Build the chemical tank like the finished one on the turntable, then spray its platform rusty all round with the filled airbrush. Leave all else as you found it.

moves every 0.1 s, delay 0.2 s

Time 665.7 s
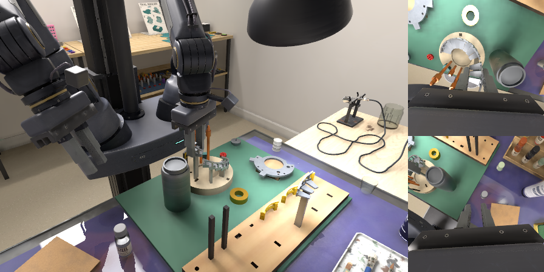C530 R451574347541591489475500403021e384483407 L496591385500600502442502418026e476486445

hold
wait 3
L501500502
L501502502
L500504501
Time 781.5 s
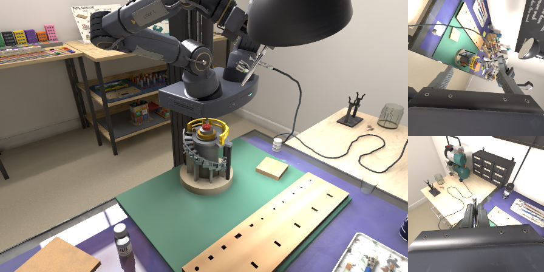C530 R539534411588547496496498400009e428541453 L556532461476550417498414449096e575480582

R481504481505496494500 L460504450488487516500
R491501492503498497500 L459504451488487516500
L460504450488487516500
L462503452488488514500
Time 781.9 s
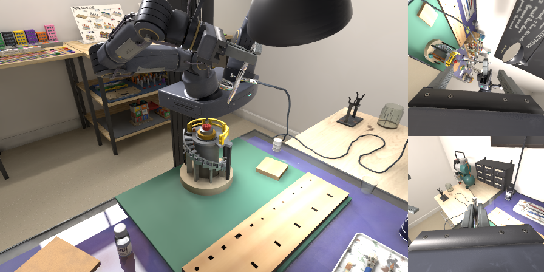C530 R528538399593535507504509401009e429552449 L539534440482531406526410466096e574484558

L466503453489489513500
L475503459492492509500
L485503464495496506500
L494501472
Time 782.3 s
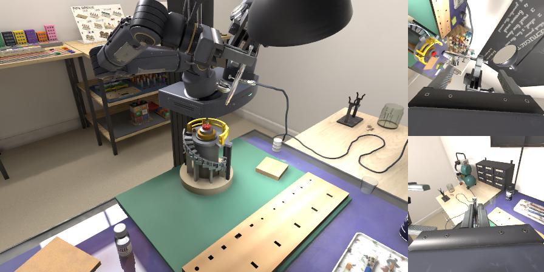C530 R528538399594534507504510401009e429552449 L524536420494514401548413484096e565494535

L498500479
L499499490
L499499497
hold
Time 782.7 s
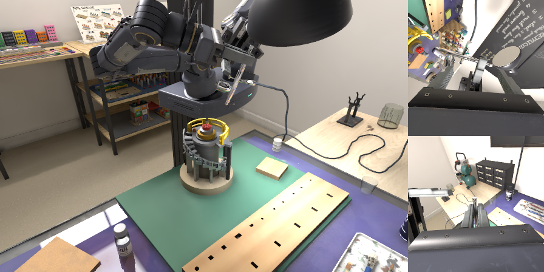C530 R528538399594535507504510401009e429552449 L522538408495511401551415488096e562500528

hold
hold
hold
R500498502
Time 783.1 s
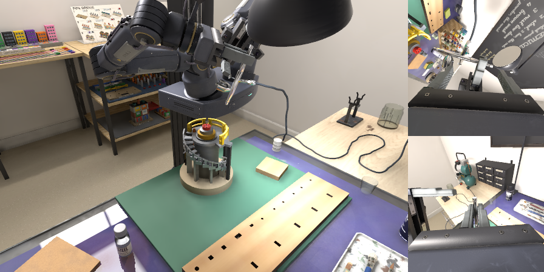C530 R528538399594534507504510401009e429552449 L521537408495511401551415488096e562500528

R501498504
hold
hold
hold
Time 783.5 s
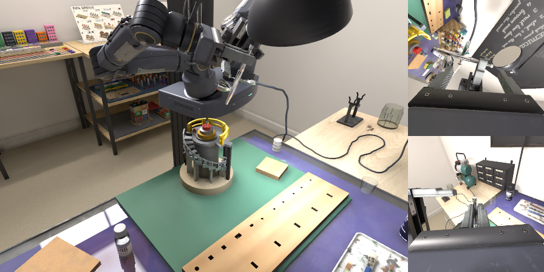C530 R528537400594534507504510401009e428551450 L521538408495511401551415488096e562500528

L501500495
L501500488499501499500
L500501484
L499501485
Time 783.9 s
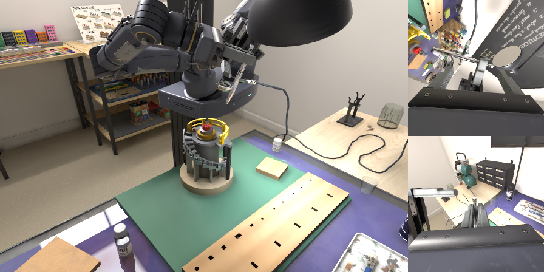C530 R528537400594534507504510401009e428551450 L522538406495511401550414488096e562501526

L498500488
R500499501 L499500489
R501501496500499500500 L501503489
R501504491500498500500 L502506488500499501483
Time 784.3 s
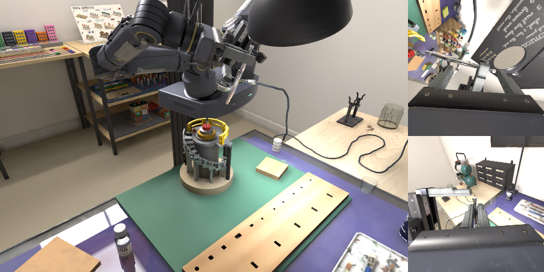C530 R528537400594534507504510401009e428551450 L521538400494511401550414488096e560505523

R502506488500498500500 L502507487500498501500
R501506489500498501500 L501507488500498500500
R501503494 L500504494500498500500
R500501499500500500500
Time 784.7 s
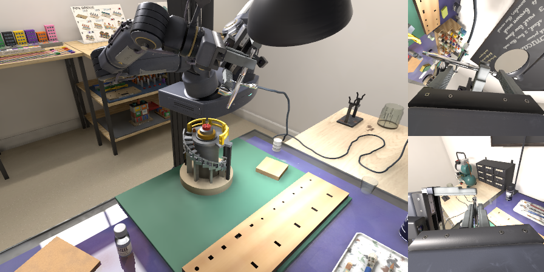C530 R529540395593535509506510401009e432553446 L522541394496511401551415489096e558509519

L499500502500500500500
hold
L500500502500500500496
hold
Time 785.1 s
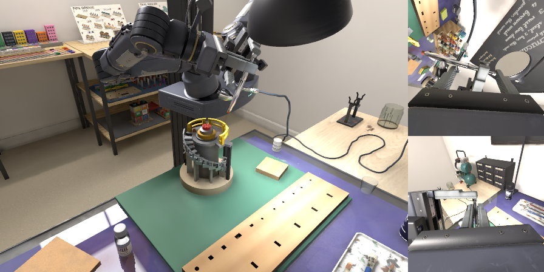C530 R529541394593535510507510401009e432553446 L522541393497511401551414489083e557510518

hold
hold
R500497498 L499499499
R500497496 L499499496
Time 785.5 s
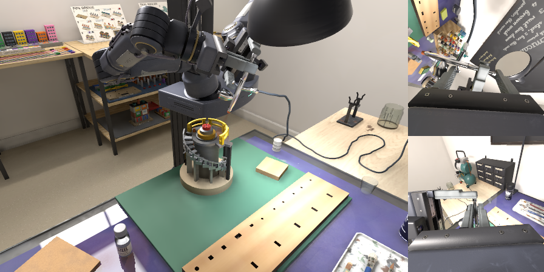C530 R529541394593535510507510401009e432553445 L522541393497511401551414489083e557510518

R500498494 L499500495
R500499495 L500500496
R500498495e504503496 L500500496
R500498495e505503495 L499500496
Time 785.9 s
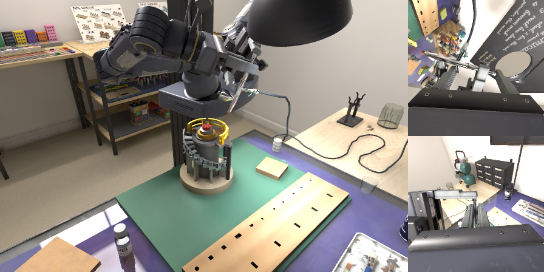C530 R529541392593535510507510401009e434553444 L522541391497511401551414489083e556511517

R499498495 L498500495
R498498495 L497500496
R497498496 L497500496
R497498496 L497500496
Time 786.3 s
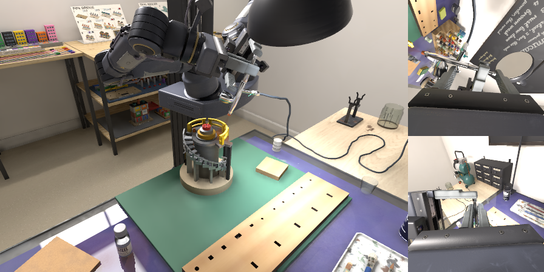C530 R529541389593535510507510401009e435553443 L522541388497511401551414489083e554513516

R497498496 L497500496
R497498495 L497500496
R497498495 L497500496
R497498495 L496500495
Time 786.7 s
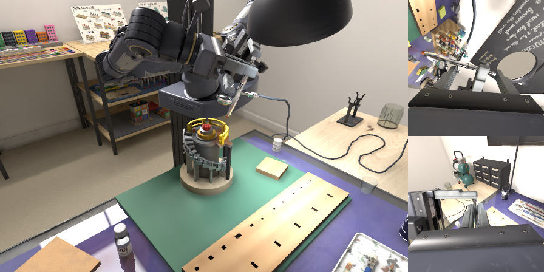C530 R528541387593535510507510401009e436553442 L521541386497511401551414489083e552515514

R496498495 L495499496
R494498496 L494500497
R493498497 L493500498
R493498498 L493500499
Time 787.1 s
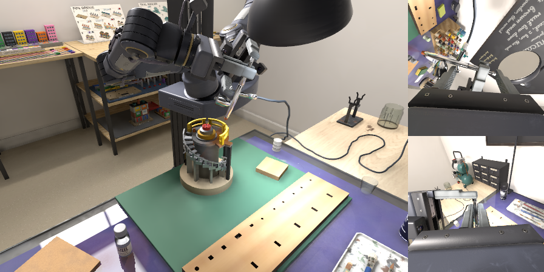C530 R526541385593535510507510401009e437553441 L519541383497511401551414489083e549518513

R493498499 L493500500
R492498501 L492500501
R492498502 L492500503
R492498503 L492500504
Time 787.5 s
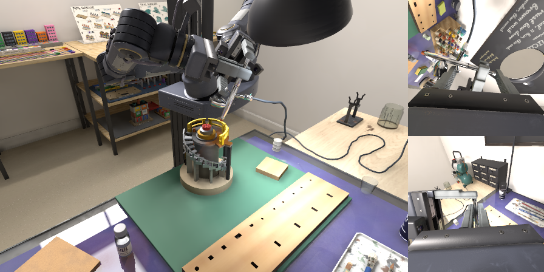C530 R523541383593535510507510401009e437553441 L517541382497511401551414489083e547519512

R493498503 L493500504
R493498503 L493500504
R493498504 L493500504
R493498505 L493500505
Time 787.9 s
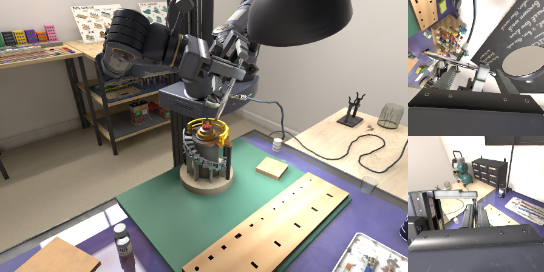C530 R520541384593535510507510401009e435553443 L513541383497511401551414489083e545519512

R493498506 L493500506
R494498506 L493500506
R494498506 L494500507
R495498507 L495500507
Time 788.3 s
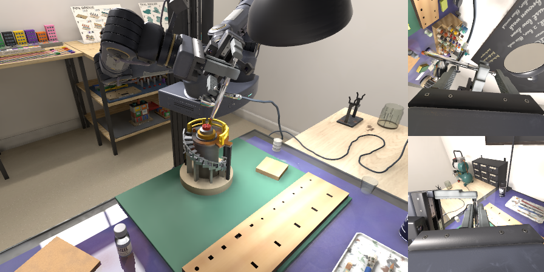C530 R518541385593535510507510401009e433553444 L511541384497511401551414489083e544519513

R495498507 L495500508
R496498508 L496500508
R496498508 L496500508
R496498508 L496500509
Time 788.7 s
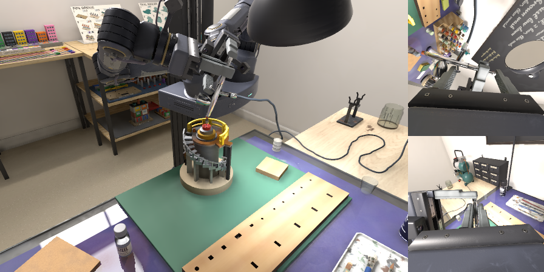C530 R515541387593535510507510401009e431554446 L509541386497511401551414489083e544517514

R496498509 L496500509
R496498509 L496500509
R497498510 L497500510
R498498510 L498500510
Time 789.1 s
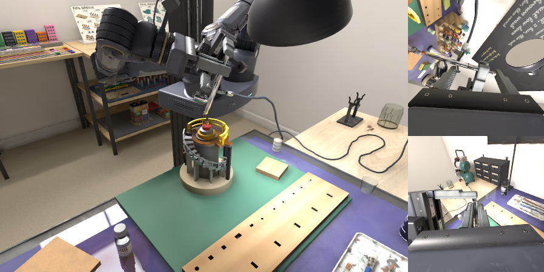C530 R514541390593535510507510401009e429554449 L507541389497511401551414489083e544515515

R499498510 L498500511
R499498510 L499500510
R501498510 L500500511
R503498510 L502500511
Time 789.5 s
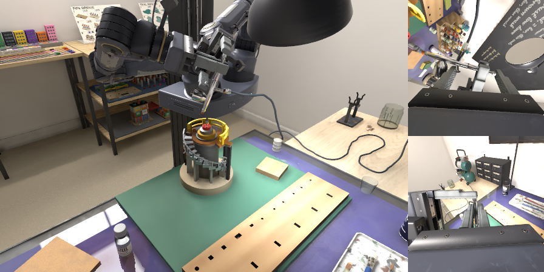C530 R513541393593535510507510401009e427554451 L506541392497511401551414489083e545512517

R504498510 L504500510
R505498509 L504500510
R506498509 L505500509
R506498508 L506500508
